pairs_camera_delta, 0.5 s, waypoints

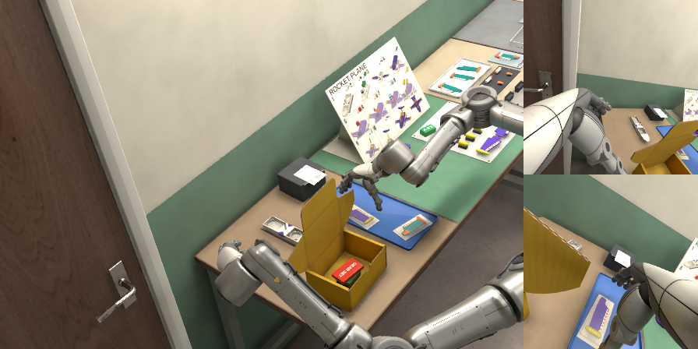R 301 76 1983, 5 82 58, -66 -41 63, 104, tips 8 -17 129, 25 119 131, 7 119 131, -11 120 128. L -16 196 1563, 55 10 83, 78 30 -55, 104, tips 9 10 133, 25 -112 135, 7 -113 135, -11 -113 131. Base. Camera 2218, -15 -77 -62

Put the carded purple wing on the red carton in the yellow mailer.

R: position x=+0 y=+37 z=+43 rotation rx=+0.6 ry=+1.8 rz=+1.8 thumb thumb_x=+0 thumb_y=+0 thumb_z=+0 index index_x=+0 index_y=+1 index_z=+0 middle middle_x=+0 middle_y=+0 middle_z=+0 ring ring_x=+0 ring_y=+0 ring_z=+0 | L: position x=+0 y=+0 z=+0 | base forward=+0 left=+0 turn_left=+0.0
